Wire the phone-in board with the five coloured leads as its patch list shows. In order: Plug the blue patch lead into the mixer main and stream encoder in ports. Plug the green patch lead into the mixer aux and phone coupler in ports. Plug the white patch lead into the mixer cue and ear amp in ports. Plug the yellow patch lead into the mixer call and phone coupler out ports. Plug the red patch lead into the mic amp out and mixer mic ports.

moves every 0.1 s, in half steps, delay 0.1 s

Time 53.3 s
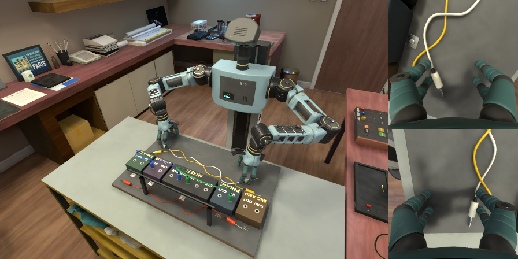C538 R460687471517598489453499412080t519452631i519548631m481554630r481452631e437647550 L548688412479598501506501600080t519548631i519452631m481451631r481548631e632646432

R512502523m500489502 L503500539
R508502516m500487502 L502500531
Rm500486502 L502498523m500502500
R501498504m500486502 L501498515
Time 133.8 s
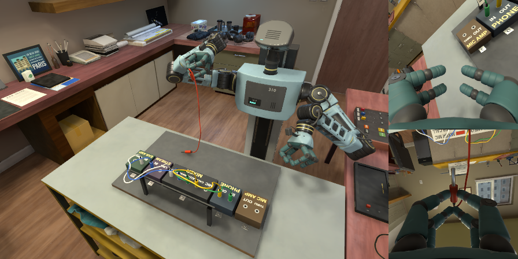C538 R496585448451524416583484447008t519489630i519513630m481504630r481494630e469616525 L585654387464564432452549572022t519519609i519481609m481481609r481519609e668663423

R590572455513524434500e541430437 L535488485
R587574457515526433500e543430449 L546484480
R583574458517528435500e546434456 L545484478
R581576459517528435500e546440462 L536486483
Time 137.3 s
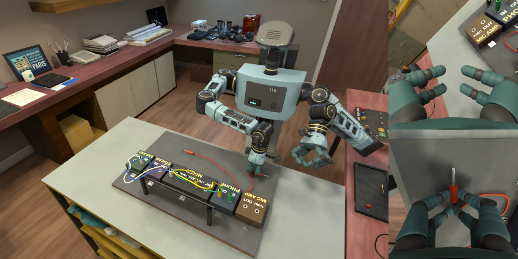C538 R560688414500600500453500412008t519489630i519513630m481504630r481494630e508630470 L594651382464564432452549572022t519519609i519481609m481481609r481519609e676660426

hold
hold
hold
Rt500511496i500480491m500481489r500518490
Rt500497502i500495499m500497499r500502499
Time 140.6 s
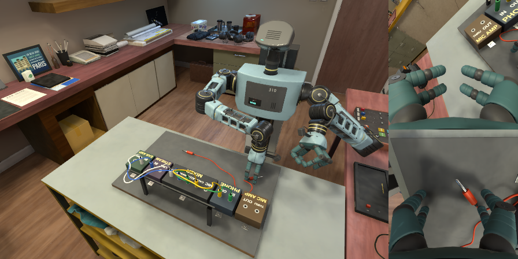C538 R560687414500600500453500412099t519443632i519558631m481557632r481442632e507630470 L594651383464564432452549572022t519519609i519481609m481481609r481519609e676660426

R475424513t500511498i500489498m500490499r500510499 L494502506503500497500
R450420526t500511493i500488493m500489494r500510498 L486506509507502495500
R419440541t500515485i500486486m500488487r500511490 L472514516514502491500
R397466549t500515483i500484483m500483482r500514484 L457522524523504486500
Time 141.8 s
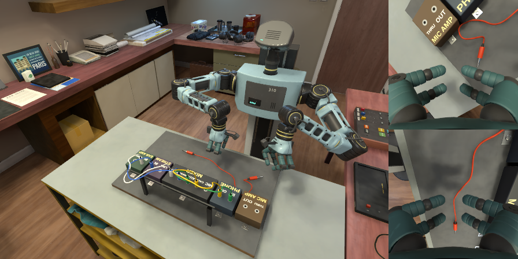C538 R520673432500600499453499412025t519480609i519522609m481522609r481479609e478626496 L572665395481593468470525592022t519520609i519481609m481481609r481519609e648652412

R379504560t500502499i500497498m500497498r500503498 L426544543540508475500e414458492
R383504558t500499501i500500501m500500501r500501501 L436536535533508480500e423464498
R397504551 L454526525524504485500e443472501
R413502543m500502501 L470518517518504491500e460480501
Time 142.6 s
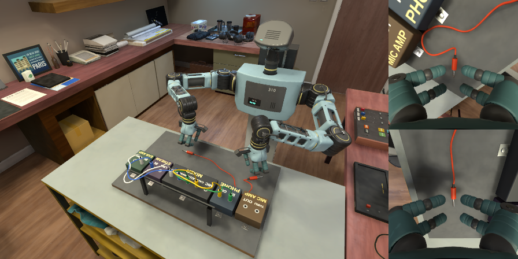C538 R488675447500600500453500412022t519481609i519519609m481519609r481481609e468628521 L555675405500600500479500598022t519520609i519481609m481481609r481519609e629643410

hold
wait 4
R504498501 L504500499
hold
R504498501
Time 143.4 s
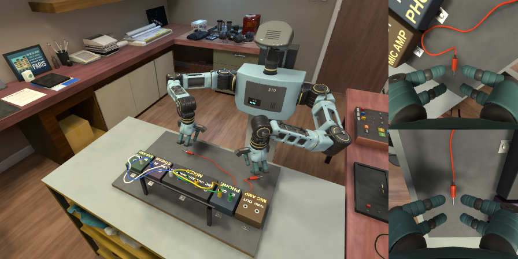C538 R487675448500600500453500412022t519481609i519519609m481519609r481481609e468628522 L555675405500600500479500598022t519520609i519481609m481481609r481519609e628643410

hold
hold
R506506500 L501508502
R508518497500502500500 L497518503500502500500e502496499
R515538495 L491540503500504500500e500498500
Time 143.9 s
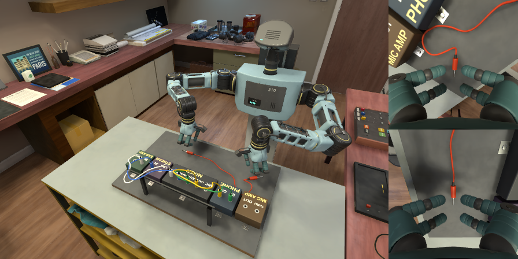C538 R487675448500600500453500412022t519481609i519519609m481519609r481481609e468628521 L555675404500600500479500598022t519520609i519481609m481481609r481519609e629643410

R521558493500504500500 L487558505500506500500e496504501
R523574492 L485574505500508500500
R521580493 L487578505
R515570495500502500500 L492570503
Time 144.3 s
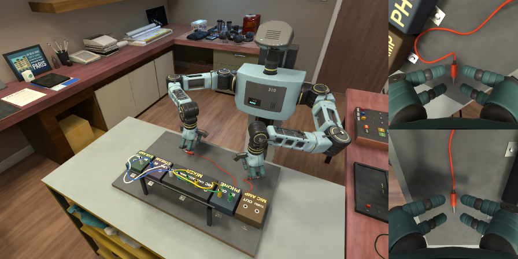C538 R489681447500600500452500412022t519481609i519519609m481519609r481481609e468631520 L554681405501600500481500598022t519520609i519481609m481481609r481519609e628643410

R510554499 L497554503501502502500
R504534501e502506493 L501534502
R503520501 L501520502
hold
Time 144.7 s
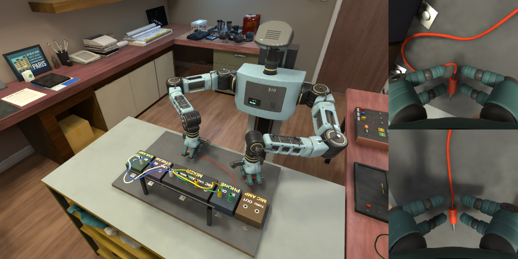C538 R492693446500600501451501413022t519481609i519519609m481519609r481481609e468634518 L552693405500600500483500599022t519520609i519481609m481481609r481519609e628647411

L503504501
hold
hold
hold
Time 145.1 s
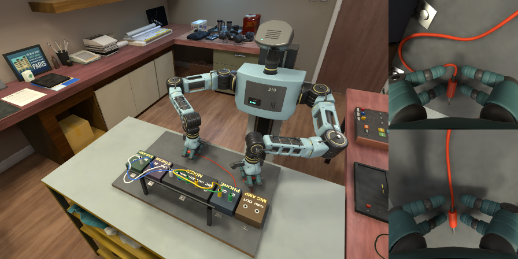C538 R492694446500600500451500413022t519481609i519519609m481519609r481481609e469634518 L552694405500600500483500599022t519520609i519481609m481481609r481519609e628648411

Li500499501
R503498501500498500500 L501502502500504500500
R504498505500496500500 L501502502500506500500
R504498505500494500500 L501502502500512500500
L499500503500520500500
L499500503500522500500
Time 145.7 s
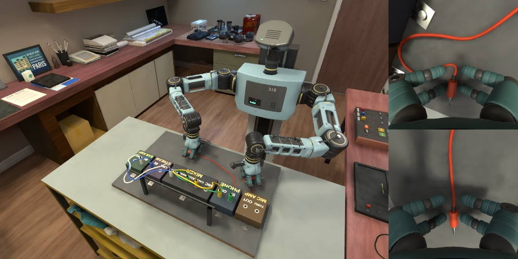C538 R492694446500600500453500412022t519481609i519519609m481519609r481481609e468634519 L552694405499600500487500599022t519520609i519481608m481481609r481519609e628648411

R501500502 L497500503500522500500
Li500500502
L499500503499510498500
hold
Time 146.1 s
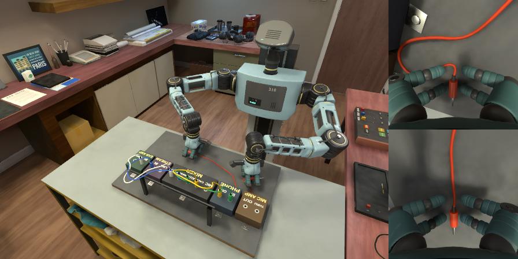C538 R492694446500600501453500412022t519481609i519519609m481519609r481481609e468634519 L552694405499600500496500600023t519520609i519480609m481481609r481519609e628648411

L499502503
Li500501501
hold
Li500501501
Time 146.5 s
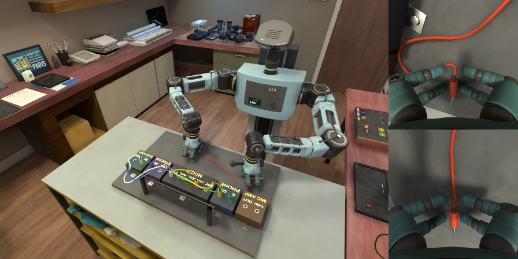C538 R492694446500600501453500412022t519481609i519519609m481519609r481481609e468634519 L552694405500600499498501600023t519520609i519480609m481481609r481519609e628647411

hold
R498500501
hold
Li500502501
R499500503
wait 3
R501506502t500505500i500495500m500495500r500505500 L498508505t500495499i500501500m500505500r500495499
R501512502 L498514505t500495500r500495500
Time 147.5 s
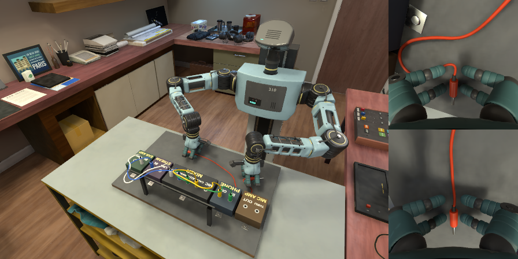C538 R492694446500600501453500412022t519481609i519519609m481519609r481481609e468634519 L552694405500600499498501600023t519520609i519481609m481481609r481519609e628647411

Rt500505500i500495500r500505500 L498514505t500495500m500505500r500495500
Rt500505500i500495500m500495500r500505500 L498512505502502499500t500495500i500500501m500505500r500495500
Rt500505500i500495500m500495500r500505500 Lt500495500i500499501m500505500r500495500
Rt500505500i500495500m500501500r500499500 Lt500495500m500499500r500501500
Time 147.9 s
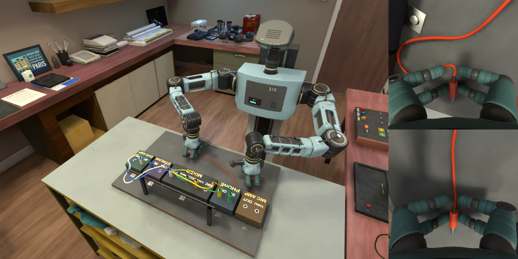C538 R492695447500600500453500412009t519488609i519513609m481514609r481486609e468634519 L552694405499600499498501600016t519512609i519480608m481486609r481514609e628648411

Rt500505500i500495500m500501500r500499500 Lt500495500i500499502m500499500r500501500
Rt500505500i500495500 Lt500495500i500499502
R500508500t500504501 Lt500495500i500498502
Rt500502499i500496498m500496499r500504499 Lt500495500
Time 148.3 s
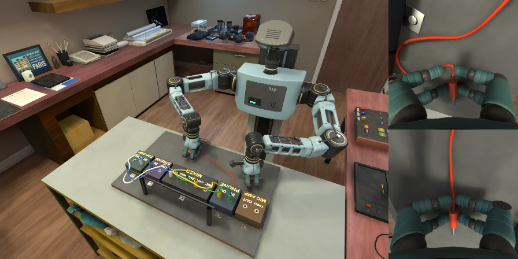C538 R492695447500600500453500412001t519492609i519510609m481514609r481486609e468634519 L552694405499600499498501600013t519508610i519479607m481486609r481514609e628648411

Rt500507494i500488491m500487492r500513492 Lt500499499m500501500r500499500
Rt500512489i500481483m500481484r500519484 Lt500495495i500509497m500510494r500490494
Rt500513488i500479481m500480482r500520482 Lt500490490i500518490m500518486r500483487
Lt500487488i500522485m500521481r500480482
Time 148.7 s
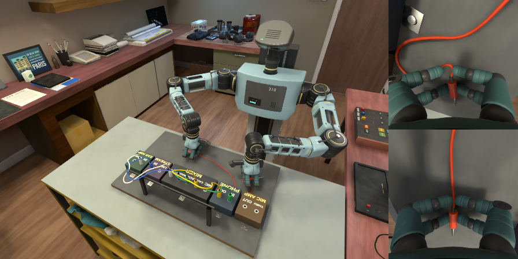C538 R492695446500600500453500412000t519493608i519509608m481512608r481488608e468634519 L552695405499600499499501600011t519506609i519479607m481486609r481513608e628648412

Ri500480482
Lt500492494i500514490m500521482r500481484
Li500511492
hold
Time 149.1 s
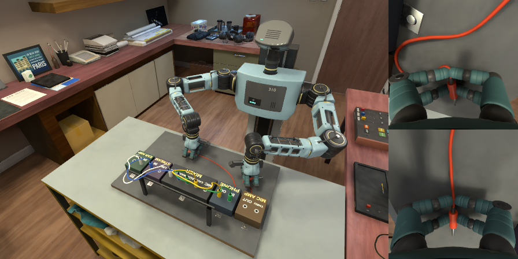C538 R491695446500600500453500412000t519493607i519509607m481511607r481488607e468634519 L552695405500600499499501600000t519500604i519489603m481487607r481511606e628648412

Lt500492494i500512491
Lm500522482r500481484
R503500501 L501500502
R503490501500500500500 L501490502i500513490r500480484
R503470501498502501500 L503468501499498503500t500492493
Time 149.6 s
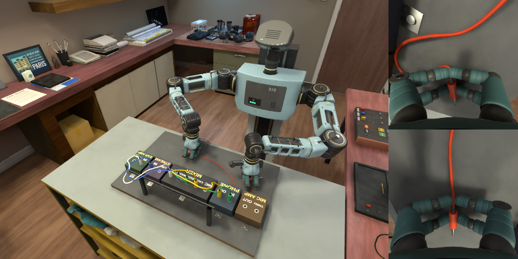C538 R491695446500600500453500412000t519493608i519509608m481511607r481488607e468634519 L552695405500600500499500600000t519499605i519488604m481487607r481511606e627648412

R503448501494506500500 L502446499496494506500
R501432502487516498500 L502430499493490511500t500491493
R500428500482524496500 L501428497491486516500m500523480r500480482
R499440498481526494500 L501440497491486516500
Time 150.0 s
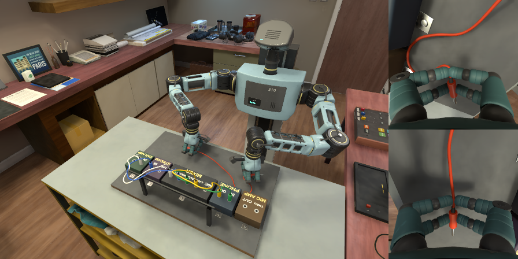C538 R491688446500600496449497414000t519493608i519509608m481511607r481488607e468632521 L552687405497600497495502600000t519499605i519488604m481487609r481511608e628646411

R499456498485520495500 L501458497492490513500i500514489m500523479r500479482
R499474498 L502476499t500491492e511488496
hold
Lr500479481
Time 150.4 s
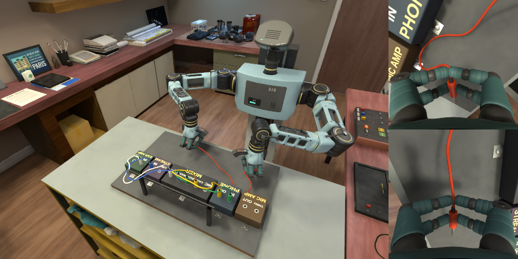C538 R491681446502599488440492420000t519493608i519509608m481511607r481488607e467631525 L551680404490599493490506599000t519499605i519488605m481487610r481511608e631644410

R503498501
hold
hold
hold
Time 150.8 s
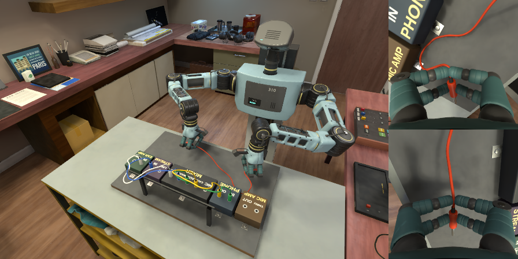C538 R491680446502599488440492420000t519493608i519509608m481511607r481488607e467631525 L551680404490599493490506599000t519499605i519488605m481487610r481510608e632643410

Lm500524478
hold
R504498501
Lt500491492
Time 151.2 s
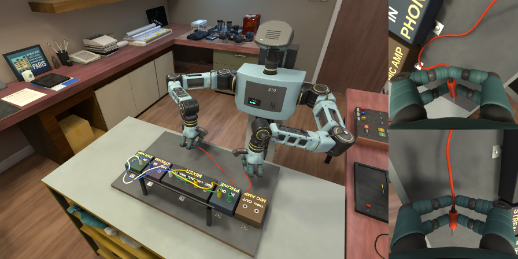C538 R491680446502599488440492420000t519493608i519509608m481511607r481488607e467631525 L551680404490599493490506599000t519499605i519489605m481487610r481510608e632643410

hold
hold
hold
R503498501498504501500 L502496499499496503500
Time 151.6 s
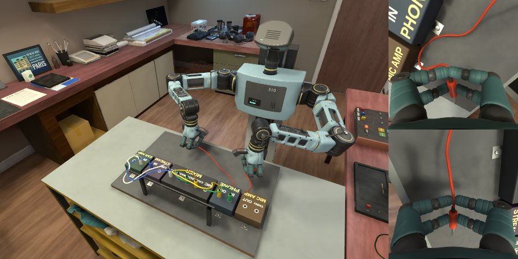C538 R491680446502599488440492420000t519493608i519509608m481511607r481488607e467631525 L551680404490599493490506599000t519499605i519489605m481487610r481510608e632643410

R506494498494510500500 L504490499496494506500
R511488494489518498500 L505480496490488514500
R516482490482526498500 L506470494485482522500
R520474484475536496500e500492513 L509460490480476533500m500524477
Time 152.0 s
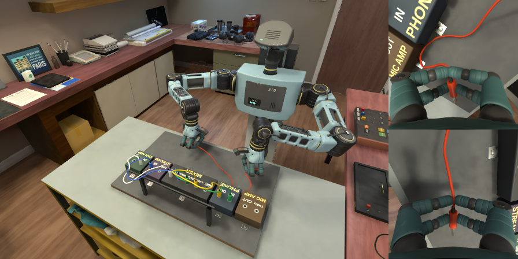C538 R492679445502599484435489424000t519493608i519509608m481511607r481488607e467631526 L551679404486599490486508599000t519499605i519489605m481487610r481510608e633643410

R523470481471544495500e499492515 L511452488476472540500
R526466478466552495500e499494515 L512446485472468546500
R530464477464554494500e500496511 L511442483471466549500
R532464476464556494500e498498507 L508444480469466551500
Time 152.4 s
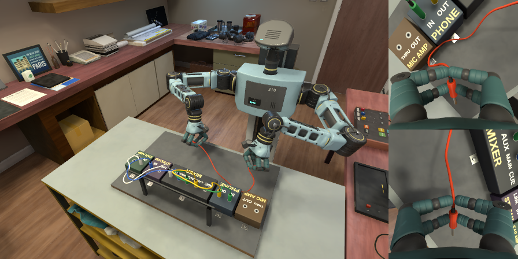C538 R495675441498595469419481445000t519493608i519509608m481511607r481488607e467630528 L552671401469591473468516593000t519499605i519489605m481487610r481510608e641643409

R529464475461556492500e501492502 L505448477470468553500
R529464475461556492500e501496491 L501456466466472554500
R529464475461556492500e502494482 L495464455464476555500
R531462474463556492500e502498470 L488472443460482554500
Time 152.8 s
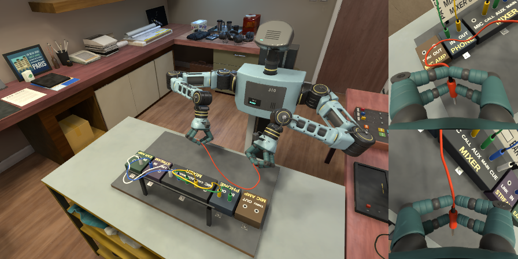C538 R499669437489587452406476477000t519493608i519509608m481511607r481488607e467629529 L552663396451573452447519582000t519499606i519489605m481487610r481510608e650644410

R530464472462556494500e502498459 L482482432458488555500
R530466464459554493500 L480490424457492553500
R528468454454550495500 L476494419455496554500
R524472436448542497500 L475496418455496554500
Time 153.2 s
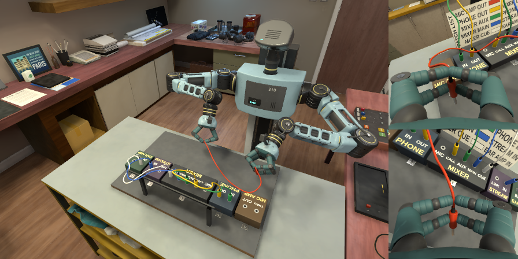C538 R504663431476576440403478511000t519493608i519509608m481511607r481488607e468629523 L549659385438543435435518574000t519499606i519489605m481487610r481510608e657649413

R521478421441534502500 L471500419455498552500
R515484405438524505500 L466512421462498541500e476584530
R514488395435516508500e526566429 L461526427470498530500i500515487e457590534
R509490389432510511500e534594433 L462534441483498517500e450582533
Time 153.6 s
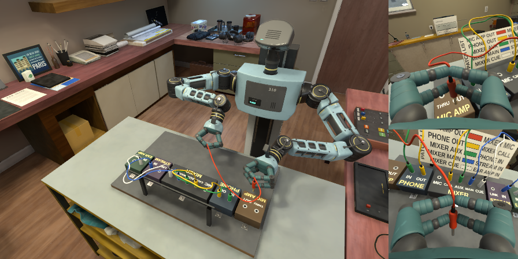C538 R506660418463555426408485535000t519493608i519509608m481511607r481488607e470631512 L544658371432510428429516569000t519500607i519488606m481487610r481510608e658659417

R506494385433508513500e544616438 L468532458e455564529
R505496384431508514500e556624442 L478524474e465544521
R502498385435508514500e568624446 L486516484e474530516
R495510396447506512500e568608457
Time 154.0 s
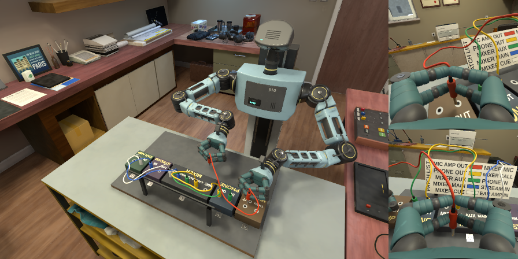C538 R507657399456523413410494544000t519493607i519509608m481511607r481488607e476646502 L539662364432503427428516567000t519500607i519488606m481487610r481510608e651670421

R488524411463504509500e563590469 L499504496
R481532435479502505500e548564481
R480530454e536544487
R483524470e523528494
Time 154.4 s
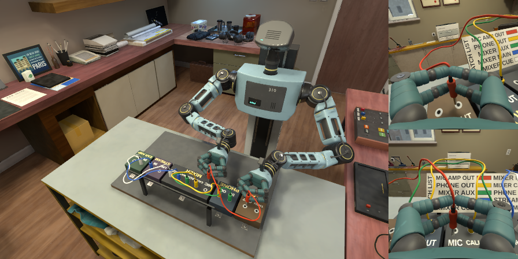C538 R506660384453504412412499547000t519493607i519509608m481511607r481488607e486662495 L538663363432503427428516567000t519500607i519488606m481487610r481510608e649672422

R487516481e518520496
hold
hold
hold
